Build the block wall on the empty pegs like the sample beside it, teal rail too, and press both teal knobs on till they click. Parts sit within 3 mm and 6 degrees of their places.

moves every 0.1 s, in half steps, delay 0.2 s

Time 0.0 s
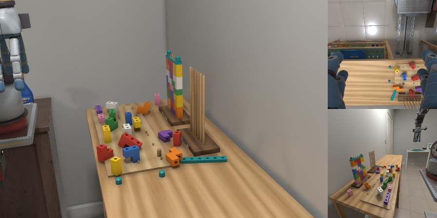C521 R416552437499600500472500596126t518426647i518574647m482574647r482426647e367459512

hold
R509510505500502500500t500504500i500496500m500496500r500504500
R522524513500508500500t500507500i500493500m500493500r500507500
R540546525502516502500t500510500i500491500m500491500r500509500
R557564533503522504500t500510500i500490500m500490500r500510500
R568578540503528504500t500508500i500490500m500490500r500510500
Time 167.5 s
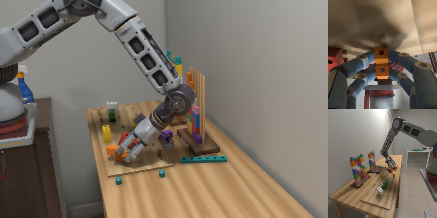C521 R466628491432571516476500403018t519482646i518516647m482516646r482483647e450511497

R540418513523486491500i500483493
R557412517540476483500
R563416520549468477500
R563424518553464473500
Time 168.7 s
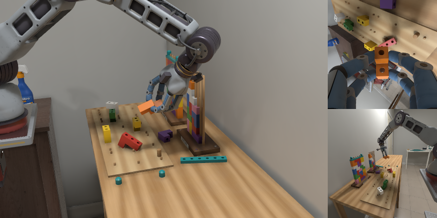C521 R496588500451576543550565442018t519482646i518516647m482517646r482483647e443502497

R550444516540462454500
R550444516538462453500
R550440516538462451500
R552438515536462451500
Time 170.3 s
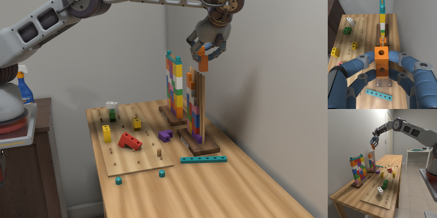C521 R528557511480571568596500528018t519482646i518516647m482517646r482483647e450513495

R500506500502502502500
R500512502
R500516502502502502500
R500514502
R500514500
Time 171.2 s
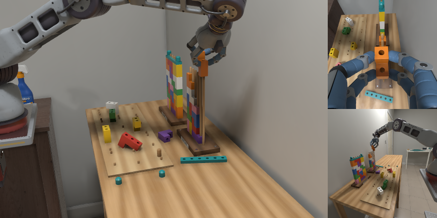C521 R528562511481570569596500527018t519482646i518516647m482517646r482483647e450513495

R500536500
R500554500
R500574500
R500586500
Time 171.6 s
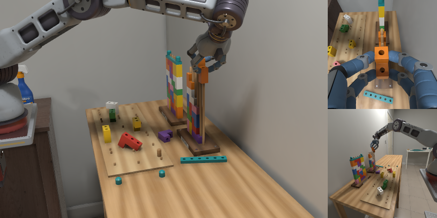C521 R529570511481569569596500527018t519482646i518516647m482517646r482483647e451514494

R500588498
R500588498
R500586500
R500576500
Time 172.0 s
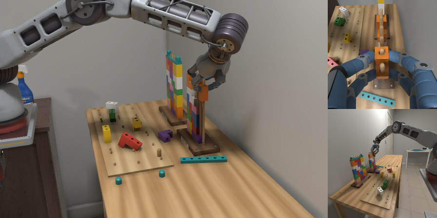C521 R529585511480569569596501527018t519483646i518516647m482517646r482483647e453519494

R500564500
R500546500
R500532500
R500516500
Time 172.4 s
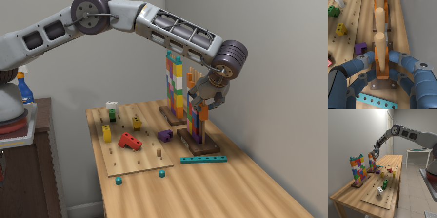C521 R528600511480569569596501527018t519483646i518516647m482517646r482483647e455525493

hold
hold
hold
hold
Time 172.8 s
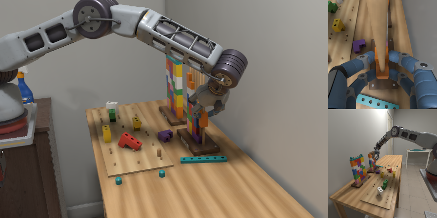C521 R528603511480570569596501527018t519483646i518516647m482517646r482483647e456526493

Rt500506498i500491497m500492497r500509497
Rt500501500i500499500m500499500r500501500
Rt500499500i500501500m500501500r500499500
hold
Rt500499500i500500499r500499500
Ri500501500m500501500
Rt500495500i500505500m500505500r500495500
Rt500492500i500510500m500509500r500491500
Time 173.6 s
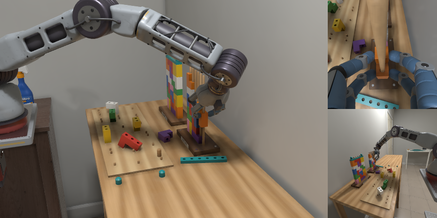C521 R528603511480570569596501527022t519480647i518519647m482519647r482481647e456526493

Rt500492500i500510500m500509500r500491500
Ri500506500
hold
hold
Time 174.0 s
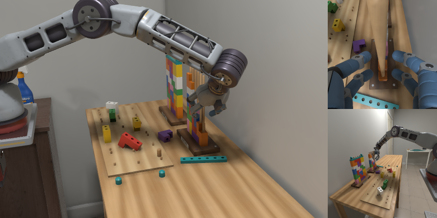C521 R528603511480570569596501527041t519472647i518528647m482528647r482472647e456526493

hold
R502498498
R504492487
R506484471
R507468449
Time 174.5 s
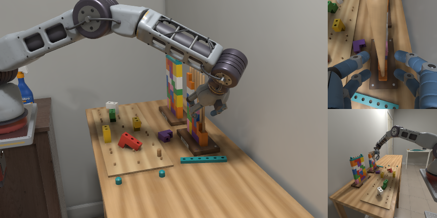C521 R529602511480570569596501527042t519471647i518529647m482529647r482471647e456526493

R507448427
R487438429499494492500
R452442458497482480500
R425452496494468467500
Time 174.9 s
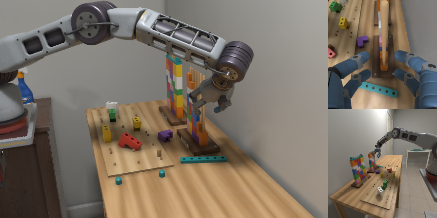C521 R529593498481570569596499528042t519471647i518529647m482529647r482471647e455528487

R418472521490456457500
R424484536488448453500
R433492541488444453500
R437494543488442455500
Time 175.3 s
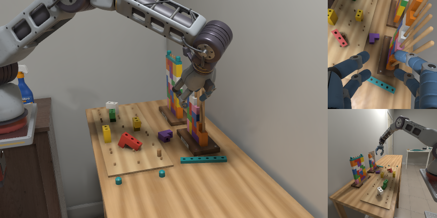C521 R514587500483578560582477553042t519471647i518529647m482529647r482471647e442503492

R440496538486442457500
R443496540487442459500
R446498537485440462500
R447500539485438466500
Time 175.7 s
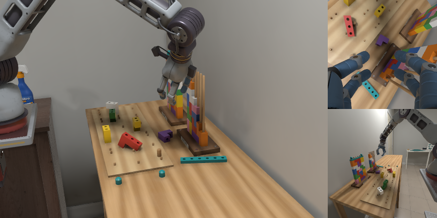C521 R501586508488588546539462584042t519471647i518529647m482529647r482471647e430487501

R449502539484436468500
R451504539484436470500
R453506540482434472500
R455510540482434474500
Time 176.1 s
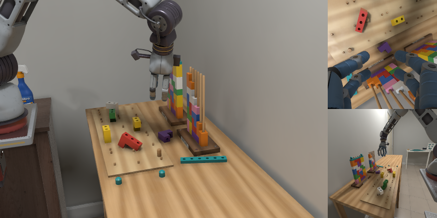C521 R492587515491594533497467594042t519471647i518529647m482529647r482471647e419477510

R457512544481434478500
R459516544481434480500
R462520545480432483500
R462524545480432484500
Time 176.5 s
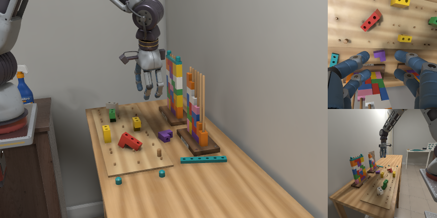C521 R483589523495598517450482585042t519471647i518529647m482529647r482471647e411471517

R466528549478432489500
R468532551479432491500
R473536552479432495500
R473540552477432497500
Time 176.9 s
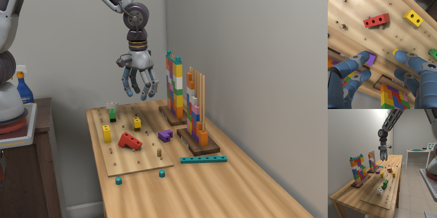C521 R476596533500600500412500548042t519471647i518529647m482529647r482471647e406469525

R479548553476432499500
R481552557476432501500
R484560561476432503500
R485556558478440505500
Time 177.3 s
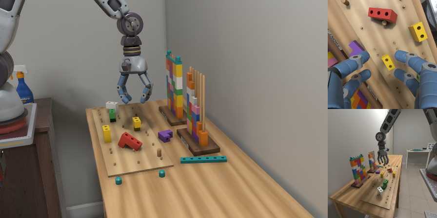C521 R472604542503599486400505508042t519471647i518529647m482529647r482471647e409471534

R490548548482454504500
R494530531488472504500
R498514514
hold
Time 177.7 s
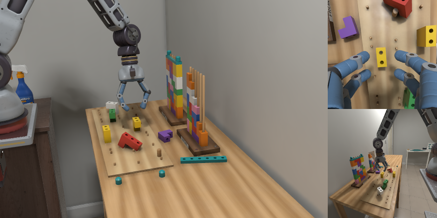C521 R470613552507597475404500473042t519471647i518529647m482529647r482471647e414476544

hold
R500500500500500500500
R500504498t500502500i500498500m500498500r500503500
R501518496i500496499m500496499r500504499
R503534492t500506499i500490498m500490498r500510498
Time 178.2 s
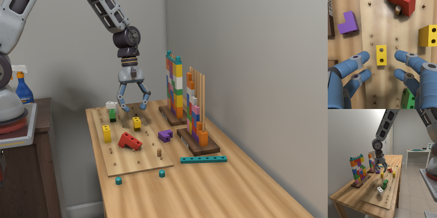C521 R470613552507597475404500473042t519471647i518529647m482529647r482471647e415476545

R505550489t500501500i500498500m500498500r500502500
R504556485i500502500r500499500
R502546488i500504501m500503501
R501528492m500502500r500498500
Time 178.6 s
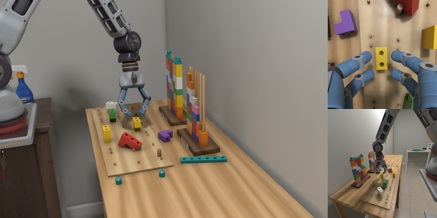C521 R470622550507597475404500473034t519474646i518524646m482524646r482476646e421481546

hold
R500504500
hold
hold
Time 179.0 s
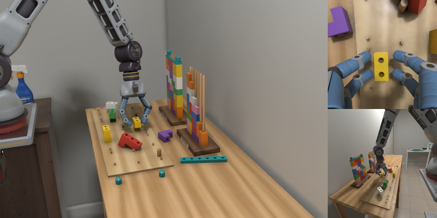C521 R470626549507597475404500473036t519474647i518526647m482526646r482474646e423483547

hold
Rt500503500i500496500m500497500r500503500
Rt500505500i500495500m500495500r500504500
Rt500505500i500495500r500504500
Rt500505500i500495500m500495500r500504500
Rt500505500i500495500m500495500r500504500
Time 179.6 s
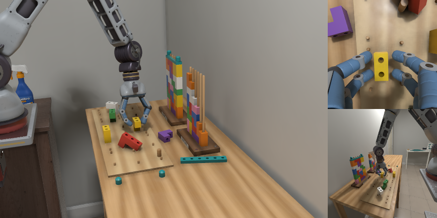C521 R470626549507597475404500473029t519478647i518522647m482523646r482477646e423483547

Rt500505500i500495500r500504500
Rt500505500i500495500m500495500r500504500
Rt500501500i500498500m500499500r500501500
Rt500505498i500492497m500494498r500506498
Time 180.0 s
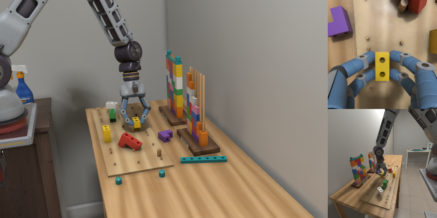C521 R470626549507597475404500473021t519482647i518519647m482518647r482481647e423483547

Rt500509496i500485494m500488495r500513495
Rt500513494i500482492m500483493r500517493
Rt500512495m500484494r500516494
R500488500
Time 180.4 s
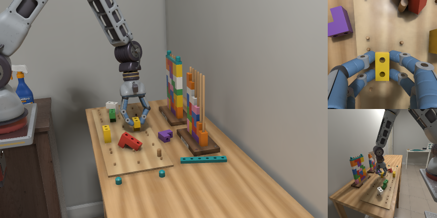C521 R470626549507597475404500473018t519484646i518517647m482517646r482483646e423483547

R500466500
R502434498
R507406495
R515394490504510497500
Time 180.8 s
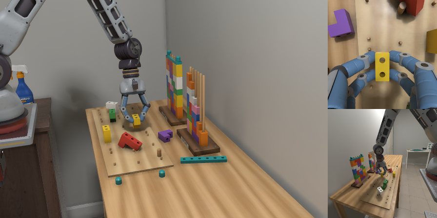C521 R471617549507597475404500473018t519484646i518517646m482516646r482483646e419479545

R524402485507528495500
R530420482511548492500
R530438482513562490500
R530450480515568490500
